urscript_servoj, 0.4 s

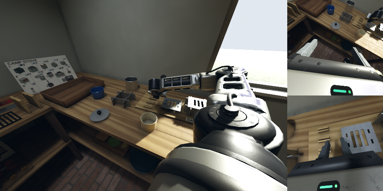R joints 75 93 -90 113 -142 83 103, 365 -586 854, 21 -69 -69, -96 -28 0, 34. L joints 76 50 -28 138 -87 87 30, 342 99 1108, 49 -62 -61, -81 -59 -5, 110. Torso joints 321. Base. Head -51 33. Camera 96 -70 1215, 53 -66 -54, -78 -62 0
servoj([1.3044, 1.6223, -1.5781, 1.9685, -2.4797, 1.4434, 1.8058]) # right
rq_move(176) # right
servoj([1.3265, 0.8667, -0.4860, 2.4016, -1.5165, 1.5259, 0.5174]) # left
rq_move(0) # left
set_torso([0.321])
set_base([0.000, 0.000, 0.0000])
set_head([-0.8962, 0.5691])

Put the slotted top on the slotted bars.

servoj([1.3365, 1.8809, -1.7025, 2.0436, -2.5068, 1.2636, 1.7651]) # right
servoj([1.3296, 0.8655, -0.4866, 2.3996, -1.5158, 1.5278, 0.5179]) # left
set_base([0.000, 0.000, -0.0001])
